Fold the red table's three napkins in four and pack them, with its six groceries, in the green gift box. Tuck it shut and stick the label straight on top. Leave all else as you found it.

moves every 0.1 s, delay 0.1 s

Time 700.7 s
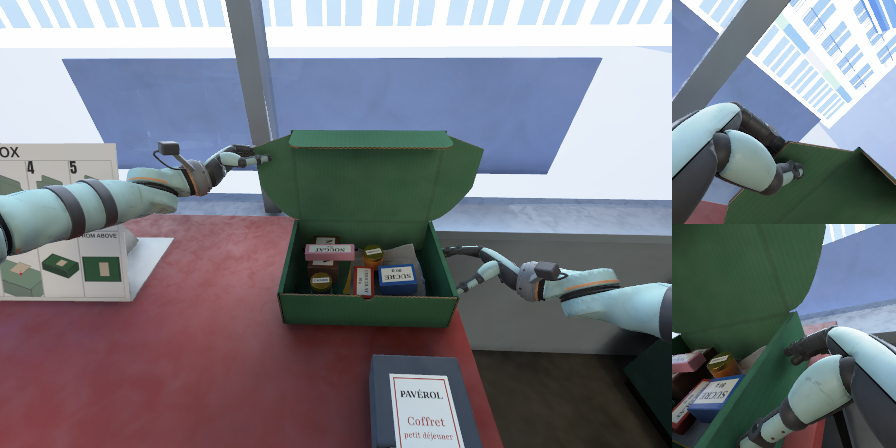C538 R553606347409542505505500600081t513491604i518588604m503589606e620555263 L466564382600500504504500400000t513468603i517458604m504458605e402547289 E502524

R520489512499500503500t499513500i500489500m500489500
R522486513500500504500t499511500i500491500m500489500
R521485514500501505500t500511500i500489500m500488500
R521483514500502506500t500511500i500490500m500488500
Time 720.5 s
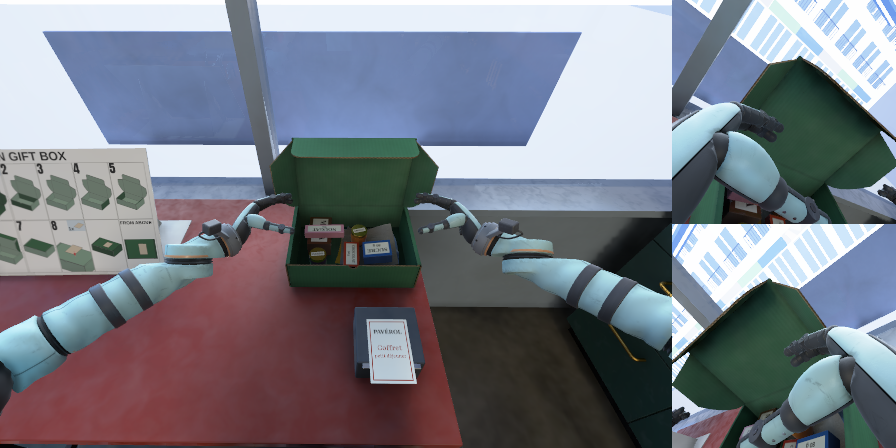C545 R544605363401508514514500599081t512489603i518589604m503588606e616584271 L475605362598508516516500401081t512511603i518411604m503411605e393595274 E500539

R499507491499500499500 L500508491500500502500
R499508491499500498500 L500509491
R500509492 L500509492500500501500
R500509492500499498500 L499509492500500502500
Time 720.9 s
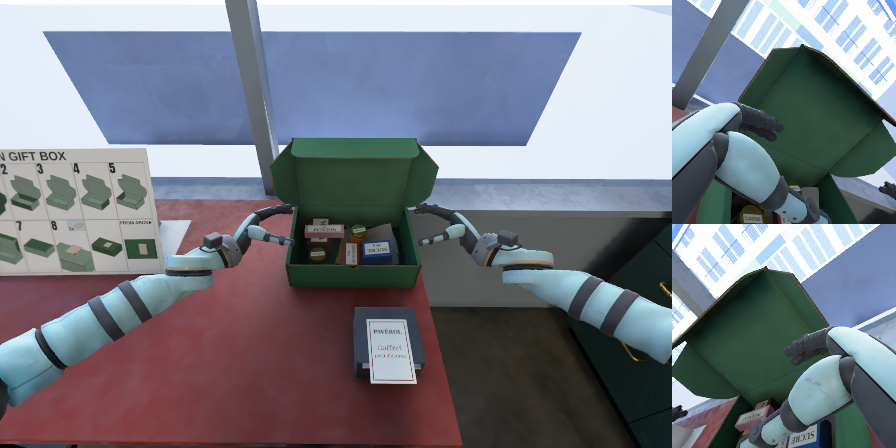C545 R544609359402510514514500599081t512489603i518589604m503589606e617586268 L475609359598510515515500401081t512511603i518411604m503411605e392597271 E500539

R499510492 L499509492499500502500
R499509492500500498500 L500509493500500502500
R500509493 L500510494500500502500
R500510494500500498500 L500510494
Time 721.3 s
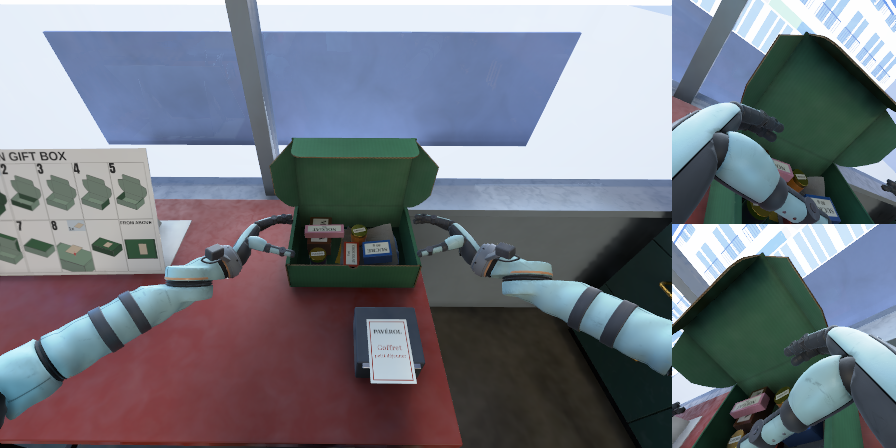C544 R544614356402513514514500599081t512489603i518589604m503589606e617588266 L475615356598513515515500401081t512511603i518411604m503411605e392599269 E500539

R500510495 L500510494500500501500
R500510495500500499500 L500510495500500502500
R500508495500500499500 L500508496
R499505497500500499500 L500505497
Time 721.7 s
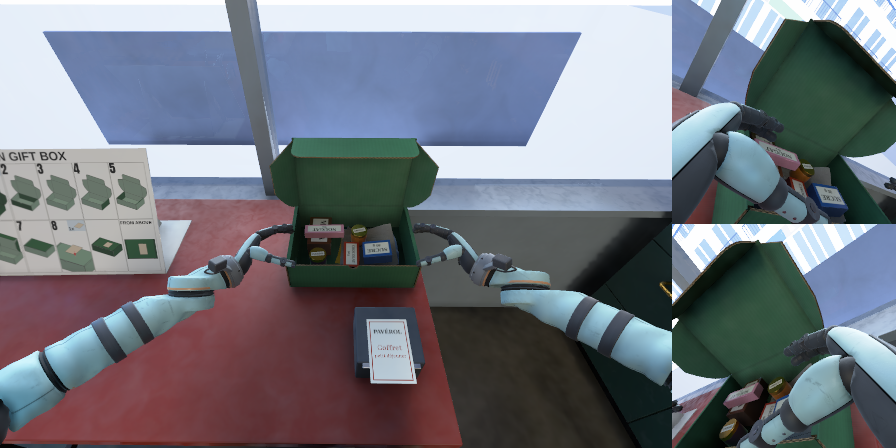C544 R544619354402515514514500599081t512489603i518589604m503589606e616591265 L475619354598515515515500401081t512511603i518411604m503411605e393601267 E500539

R499502498500500499500 L500502498
hold
hold
hold
hold
